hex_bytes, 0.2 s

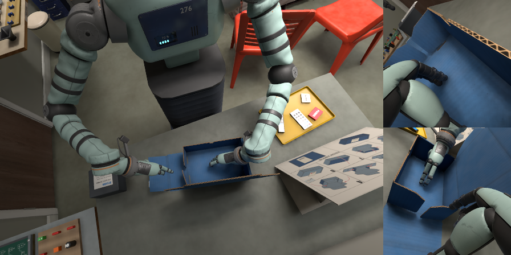R -194 671 111, 4 99 13, 96 -1 -28, 61, tips 12 -11 103, 13 89 104, 5 37 63. L 46 791 153, -3 100 -1, 99 4 15, 81, tips 13 12 103, 18 -88 105, 4 -89 105. Base. Camera 803, -10 93 37, 99 11 0

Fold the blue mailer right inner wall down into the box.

80080080080080080029F8008008008297FF80D7E790B9A77FF804801800800800000800800800800800800800800800800800800
